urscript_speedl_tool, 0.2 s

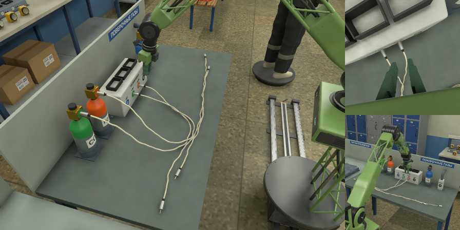R -126 653 975, -16 99 7, 42 0 91, 25. Base. Camera 797, 0 69 72, 100 0 0

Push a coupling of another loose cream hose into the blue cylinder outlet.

speedl(in_tool([-0.062, 0.235, 0.034, -0.08, 0.01, 0.52]), a=5)
rq_move(193)
set_base([0.000, 0.000, 0.00])
